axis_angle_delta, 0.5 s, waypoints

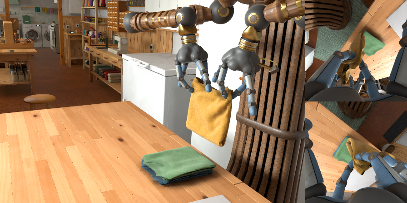R 470 29 1147, -3 24 -97, 27 94 22, 195, tips 0 -142 158, 12 -1 176, 0 120 173, -12 1 175. L 447 191 1158, 4 -27 -96, 29 93 -25, 195, tips 0 151 152, 13 -1 178, 0 -121 173, -10 1 176. Base. Camera 1268 928 1440, -53 -80 -28, -84 55 3

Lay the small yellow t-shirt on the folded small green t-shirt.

right position: 0.0 0.4 0.0; rotation: -0.99 -0.17 -0.03 0.3; thumb: 0.0 0.0 0.0; index: -1.3 0.1 -0.8; ring: 1.2 -0.1 -0.8
left position: -0.1 0.4 -0.1; rotation: -1.00 0.00 0.00 0.3; thumb: 0.0 0.0 0.0; index: -1.4 0.2 -0.8; middle: 0.0 0.0 0.0; ring: 1.3 -0.1 -0.8
base: 0.0 0.1 0.1
